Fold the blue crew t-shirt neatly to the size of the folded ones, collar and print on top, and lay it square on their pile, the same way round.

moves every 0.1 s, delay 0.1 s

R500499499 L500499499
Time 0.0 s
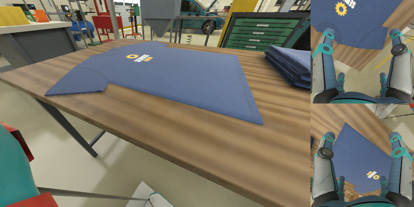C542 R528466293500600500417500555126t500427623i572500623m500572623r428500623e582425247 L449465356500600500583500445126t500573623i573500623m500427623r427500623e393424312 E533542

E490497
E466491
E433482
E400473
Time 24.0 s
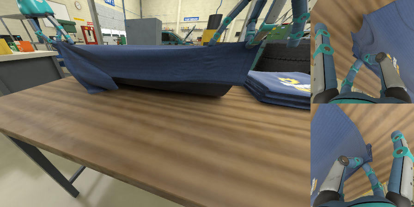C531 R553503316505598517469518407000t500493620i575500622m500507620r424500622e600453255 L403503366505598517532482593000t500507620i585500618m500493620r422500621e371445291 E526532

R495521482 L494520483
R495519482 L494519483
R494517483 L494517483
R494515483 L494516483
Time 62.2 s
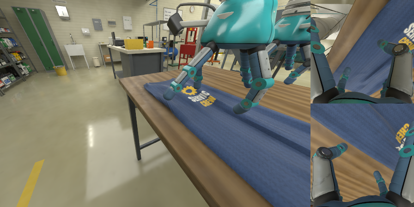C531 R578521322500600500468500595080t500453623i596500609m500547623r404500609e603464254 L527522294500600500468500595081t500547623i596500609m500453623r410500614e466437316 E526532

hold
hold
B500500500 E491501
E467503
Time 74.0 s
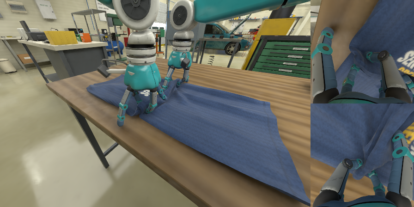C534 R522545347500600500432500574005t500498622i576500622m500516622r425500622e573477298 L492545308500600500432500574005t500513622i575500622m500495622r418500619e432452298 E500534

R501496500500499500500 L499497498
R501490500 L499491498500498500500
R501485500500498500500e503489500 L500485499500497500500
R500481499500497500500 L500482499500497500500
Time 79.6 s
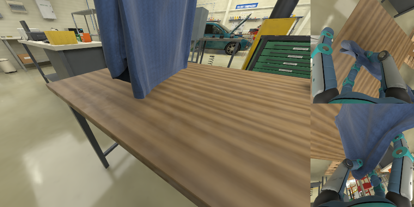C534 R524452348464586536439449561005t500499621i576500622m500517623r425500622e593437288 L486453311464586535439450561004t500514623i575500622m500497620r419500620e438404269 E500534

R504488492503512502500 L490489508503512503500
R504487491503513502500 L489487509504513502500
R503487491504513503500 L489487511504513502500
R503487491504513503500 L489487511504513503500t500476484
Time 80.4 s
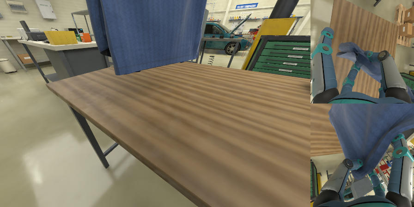C534 R527443341476579556469439573005t500499621i576500622m500517623r425500622e598430282 L478443321476579556469439573004t500514623i575500622m500497620r418500620e424403268 E500534

R501498490504513501500 L493499513504513501500
R500499489504513501500e498490494 L493500512505513501500
R498499489504513501500 L493499511505512501500
R498498490504512501500 L494498511504511501500
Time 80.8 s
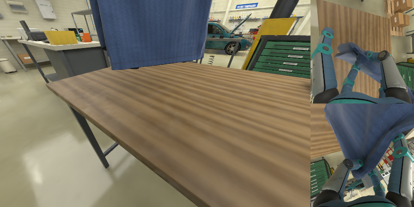C534 R527443337487575564485434574004t500499621i576500622m500517623r425500622e598426280 L475443327487575565485434574003t500514623i575500622m500497620r418500620e415405269 E500534

R498499491503510501500 L496498511503511501500
R499499492503509500500 L497499510503510500500
R498499492503509500500 L497499508503509500500
R498498493503508500500 L497498505503507500500
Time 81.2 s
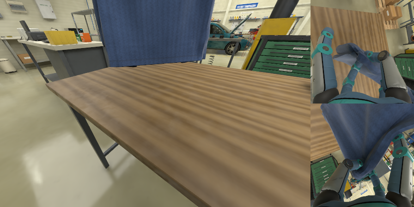C534 R527443334497572569497430572004t500499621i576500622m500517623r425500622e596423279 L474443332497572569497431572003t500514623i575500622m500497620r418500620e409408269 E500534

L498498503
R500498498
L500499499500501500500
hold
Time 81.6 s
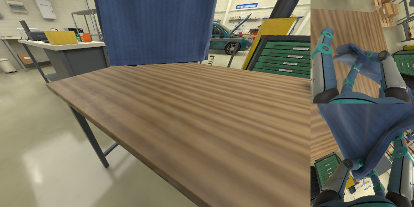C534 R526443333501571571500429571004t500499621i576500622m500517623r425500622e594422279 L473443334500571571500429571003t500514623i575500622m500497620r418500620e406409270 E500534

L500498499
hold
hold
hold
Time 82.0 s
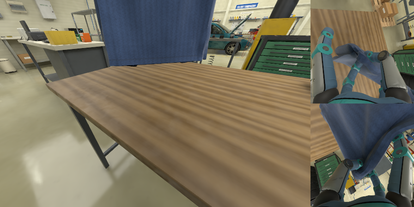C534 R526443333500571571500429571004t500499621i576500622m500517623r425500622e594422279 L473443334501571571501429571003t500514623i575500622m500497620r418500620e406410270 E500534

hold
hold
hold
hold
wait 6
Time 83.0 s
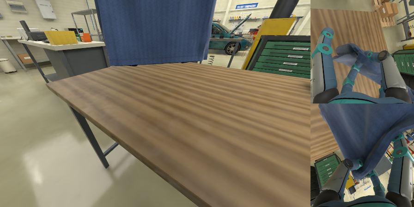C534 R526443333500571571500429571004t500499621i576500622m500517623r425500622e594422279 L473443334501571571501429571003t500514623i575500622m500497620r418500619e406410270 E500534

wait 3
B500500496
B500500492
B499500485
B499500479
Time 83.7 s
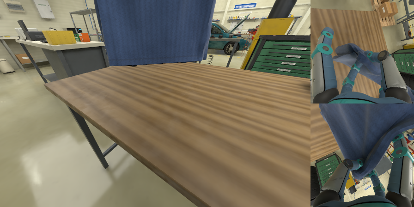C534 R526443333500571571500429571004t500499621i576500622m500517623r425500622e594422279 L473443334501571571500429571003t500514623i575500622m500497620r418500619e406410269 E500534

R501498497 B499499474
B499498471
B499497467
L501499499 B499496462
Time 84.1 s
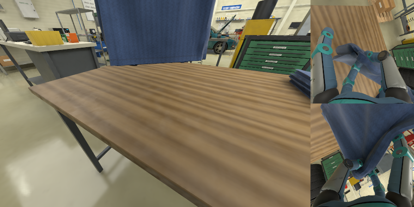C534 R526443333500571571500429571004t500499621i576500622m500516623r425500622e593422280 L473443334501571571501429571003t500514623i575500622m500497620r417500619e405410269 E500534

B498495457
R501498499 B498493454
B498492447
B498490444
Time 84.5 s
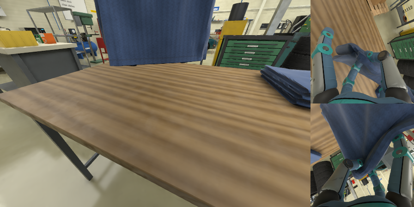C534 R526443333500571571500429571004t500499621i576500622m500516623r425500622e593422281 L474443334501571571500429571003t500514623i575500622m500497620r417500619e405410268 E500534

R501499500500501500500 B497489441
B495487439
L500498500 B494485436
R500499499 B494482429
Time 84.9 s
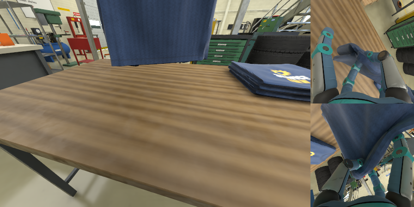C534 R527443333501571571501429571004t500499621i576500622m500516623r425500622e593422281 L474443334500571571500429571003t500514623i575500622m500497620r417500619e405410268 E500534

B494480426
L501499500 B494478425
B494475423
R500498499 B494472422
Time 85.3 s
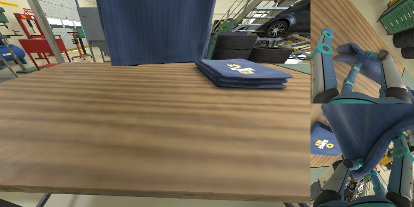C534 R527443333501571571501429571004t500499621i576500622m500516623r425500622e592422282 L474443334500571571500429571003t500514623i575500622m500497620r417500619e405410267 E500534

L501499500 B494470421
Le501497498 B494467416
R500498499 B495464412
B497462407
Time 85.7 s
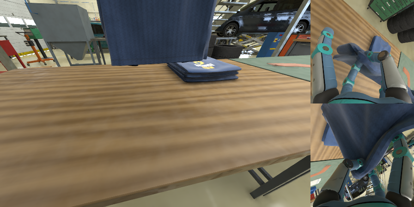C534 R527443333501571571501429571003t500499621i576500622m500516623r425500622e593422282 L474443334500571571500429571003t500514623i575500622m500497620r417500619e405409267 E500534

R502499500 L501500500 B499459403
B501457404
B503454413
L500498500 B504451428
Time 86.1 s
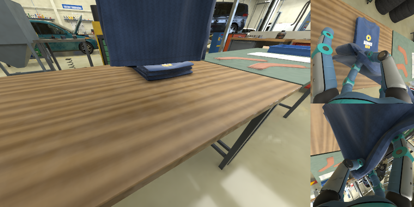C534 R527443333501571571501429571003t500499621i576500622m500515623r425500622e592422283 L474443334501571571501429571003t500514623i575500622m500497620r417500619e405409266 E500534

R498499500 L498498500 B504448437
B504445438
B503443436
B502440437
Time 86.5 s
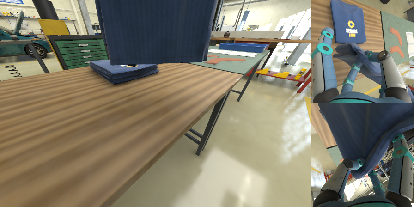C534 R527443333501571571501429571003t500499621i576500622m500515623r425500622e593422282 L474443334501571571500429571003t500514623i575500622m500497620r417500619e405409267 E500534

B502438438
B502435442
B501432443
B500430445
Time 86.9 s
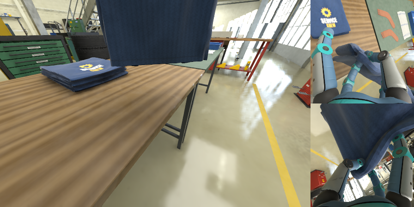C534 R527443333501571571501429571003t500499621i576500622m500515622r425500622e593422281 L474443334500571571500429571003t500514623i575500622m500497620r417500619e405409267 E500534

B500427447
B501424453
B500422454
B500420457
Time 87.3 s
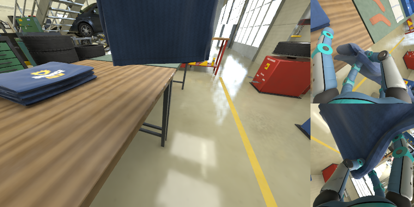C534 R527443333501571571501429571003t500499621i576500622m500515622r425500622e593422281 L474443334500571571501429571003t500514623i575500622m500497620r417500619e406409267 E500534

B499418460
B499416466
B498414469
B498412474
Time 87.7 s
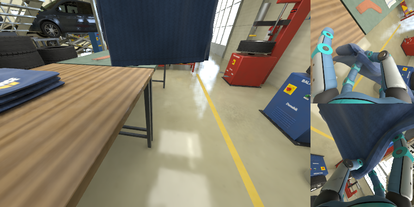C534 R527443333501571571501429571003t500499621i576500622m500515622r425500622e593422280 L474443334500571571500429571003t500514623i575500622m500497620r417500619e406409268 E500534

B498410478
B498408482
B497407486
B496405492
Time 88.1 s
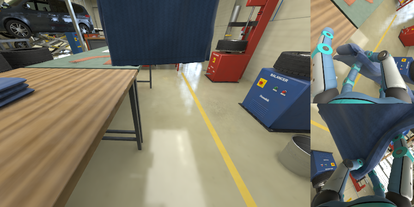C534 R527443333501571571501429571003t500499621i576500622m500515622r425500622e594422280 L474443334500571571501429571003t500514623i575500622m500497620r417500619e406409268 E500534

B496404496
B496403500
B495403494
B494404476
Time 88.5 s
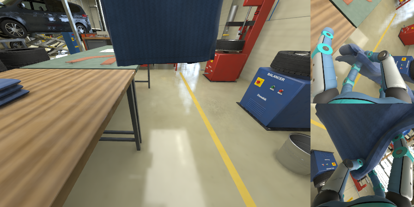C534 R527443333501571571501429571003t500499621i576500622m500515622r425500622e595422278 L474443334500571571500429571003t500514623i575500622m500497620r417500619e407409271 E500534

B496405469
B502404482
B513404514
R494499500 L494499500 B523404523
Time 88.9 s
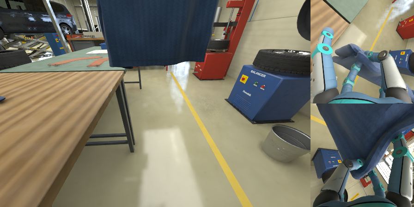C534 R527443333501571571501429571003t500499621i576500622m500515622r425500622e594422278 L474443334500571571501429571003t500514623i575500622m500497620r417500619e406409269 E500534

B533405523
R502499501 B543405523
L501500503 B552406523
R498500502500499500500 B561407523
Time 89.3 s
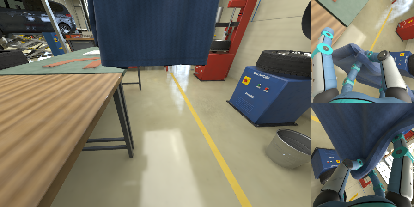C534 R527443333501571571501429571003t500499621i576500622m500515622r425500622e594422277 L474443333500571571501429571003t500514623i575500622m500497620r417500619e406409267 E500534

B567409523
B571410523
B573411523
B572412523
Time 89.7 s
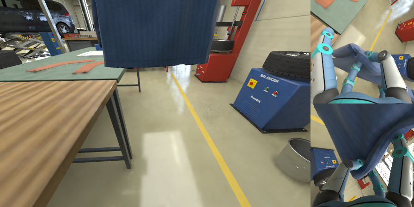C534 R527443333500571571500429571003t500499621i576500622m500515622r425500622e594422275 L474443334500571571501429571003t500514623i575500622m500497620r417500619e406409266 E500534

R500498499 B568413523
B564414523
B556415523
L499498497 B548415523
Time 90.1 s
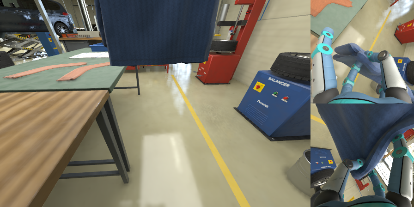C534 R527443333500571571500429571003t500499621i576500622m500515622r425500622e594422276 L474443334501571571500429571003t500514623i575500622m500497620r417500619e406409266 E500534

B538416523
B527416523
B515416524
hold
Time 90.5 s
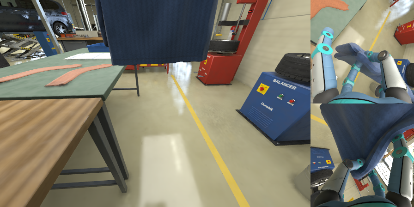C534 R527443333500571571500429571003t500499621i576500622m500515622r425500622e594422278 L474443334501571571500429571003t500514623i575500622m500497620r417500619e406409268 E500534

hold
hold
R505500501 L505499501
hold
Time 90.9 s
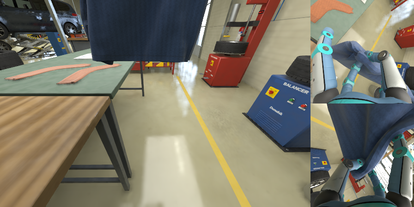C534 R527443333501570571500429570003t500499621i576500622m500515622r425500622e593422281 L474443333501570571500429570003t500514623i575500622m500497620r417500619e405409267 E500534

L497499501
R494496496
hold
R502497498
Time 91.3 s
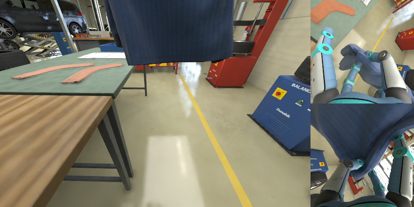C534 R526443333500571571500429571003t500499621i576500622m500515622r425500622e595422279 L473443334501571571500429571003t500514623i575500622m500497620r417500619e407409270 E500534

R503500501 L503499501 B500500500
R500500501 L500499501
R493498500500499500500 L493498497500499500500
hold
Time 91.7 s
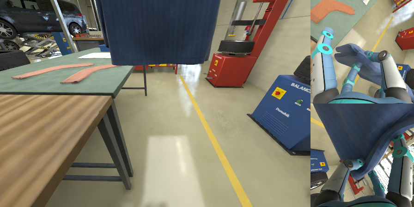C534 R526443333500571571500429571003t500499621i576500622m500515622r425500622e595422279 L473443334500571571501429571003t500514623i575500622m500497620r417500619e407409269 E500534

R501498498 L501498498
hold
L500498499
R501498498 L501498498
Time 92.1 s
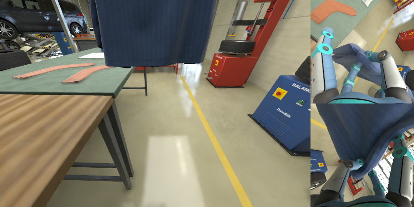C534 R525443333499571571500429571003t500499621i576500622m500515622r425500622e594422279 L473443333500571571500429571003t500514623i575500622m500497620r417500619e406409269 E500534

R502498498500501500500 L503498499500501500500
R502499499
hold
hold
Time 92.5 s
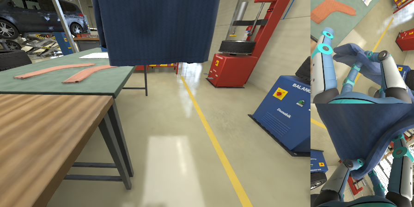C534 R526443333500571571500429571003t500499621i576500622m500515622r425500622e594422279 L473443334500571571500429571003t500514623i575500622m500497620r417500619e406409269 E500534

R501498498
hold
hold
hold
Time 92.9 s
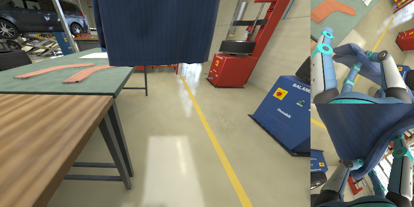C534 R526443333500571571500429571003t500499621i576500622m500515622r425500622e594422279 L473443334500571571500429571003t500514623i575500622m500497620r417500619e406409269 E500534

hold
hold
hold
hold
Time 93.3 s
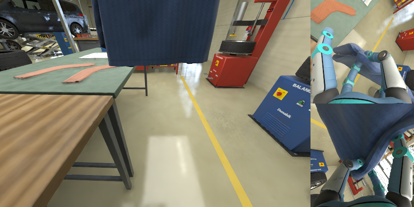C534 R526443333500571571500429571003t500499621i576500622m500515622r425500622e594422279 L473443334500571571500429571003t500514623i575500622m500497620r417500619e406409269 E500534

hold
hold
hold
hold
